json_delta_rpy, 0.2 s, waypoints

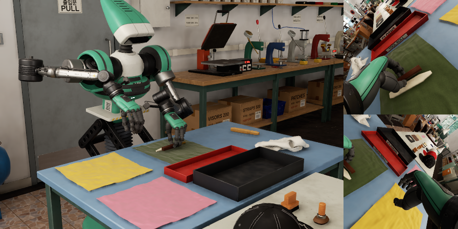R 439 -336 147, 0 1 -100, 98 17 0, 40, tips 15 20 124, 21 74 126, 4 74 126, -12 75 122, -27 77 109. L 443 -93 25, 0 -1 -100, -99 13 0, 11, tips 16 -31 124, 24 -57 125, 7 -57 126, -10 -43 56, -22 -42 50. Base. Camera 1519 -1347 555, -64 73 -23, 76 65 -1

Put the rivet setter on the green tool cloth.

{"right": {"position": {"x": 0.2, "y": 0.0, "z": -0.7}, "thumb": {"thumb_x": 0.1, "thumb_y": -0.3, "thumb_z": 0.0}, "index": {"index_x": -0.1, "index_y": 0.1, "index_z": 0.2}, "middle": {"middle_x": 0.0, "middle_y": 0.1, "middle_z": 0.1}, "ring": {"ring_x": 0.0, "ring_y": -0.2, "ring_z": 0.0}, "little": {"little_x": 0.1, "little_y": -0.2, "little_z": 0.0}}, "left": {"position": {"x": -1.3, "y": 1.5, "z": 0.0}, "grip": 0.17, "thumb": {"thumb_x": -0.1, "thumb_y": 2.9, "thumb_z": 0.1}, "index": {"index_x": -0.2, "index_y": -3.1, "index_z": 0.0}, "middle": {"middle_x": -0.3, "middle_y": -3.0, "middle_z": 0.0}, "ring": {"ring_x": -0.1, "ring_y": -0.2, "ring_z": -0.1}, "little": {"little_x": 1.0, "little_y": 1.6, "little_z": 1.6}}}
